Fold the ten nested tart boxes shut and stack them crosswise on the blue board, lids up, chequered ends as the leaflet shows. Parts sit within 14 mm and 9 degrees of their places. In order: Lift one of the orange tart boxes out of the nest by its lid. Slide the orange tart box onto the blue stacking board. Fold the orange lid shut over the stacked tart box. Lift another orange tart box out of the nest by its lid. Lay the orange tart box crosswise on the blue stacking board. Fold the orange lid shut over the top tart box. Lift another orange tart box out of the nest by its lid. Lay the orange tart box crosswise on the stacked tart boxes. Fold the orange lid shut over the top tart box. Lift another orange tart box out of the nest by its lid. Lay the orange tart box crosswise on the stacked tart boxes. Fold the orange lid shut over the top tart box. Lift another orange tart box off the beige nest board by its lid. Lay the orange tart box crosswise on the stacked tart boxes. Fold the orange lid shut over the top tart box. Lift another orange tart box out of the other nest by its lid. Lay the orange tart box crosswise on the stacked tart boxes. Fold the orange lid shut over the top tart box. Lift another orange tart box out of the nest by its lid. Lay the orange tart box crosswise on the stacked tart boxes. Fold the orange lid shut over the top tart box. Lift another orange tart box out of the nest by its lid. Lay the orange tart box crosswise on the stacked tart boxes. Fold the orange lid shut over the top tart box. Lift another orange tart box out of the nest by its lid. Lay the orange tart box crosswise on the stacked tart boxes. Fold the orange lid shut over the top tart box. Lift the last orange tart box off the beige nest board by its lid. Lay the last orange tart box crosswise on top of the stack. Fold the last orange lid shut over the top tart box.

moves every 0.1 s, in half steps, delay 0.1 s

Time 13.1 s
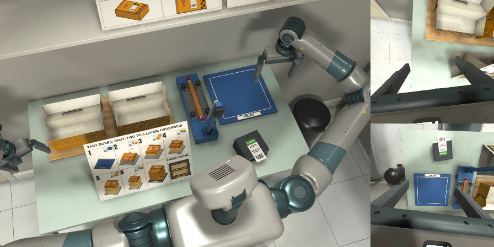C561 R597799461500600500401500485128e662760415 L366835390513596525586477545128e370778290

L500494548505504503500e495514545
L500490548e495508545
L499488546502504504500e497504546
L500484544504504505500e497500546
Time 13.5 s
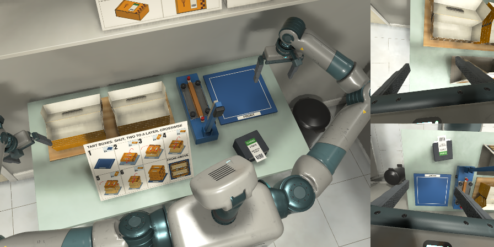C561 R597799461500600500401500485128e662761415 L366835399513595527587476543128e369779297

L500482541504504505500e497494542
L500480541504504505500e498490540
L499478538503502506500e499490543
L498478536503502506500e499490538
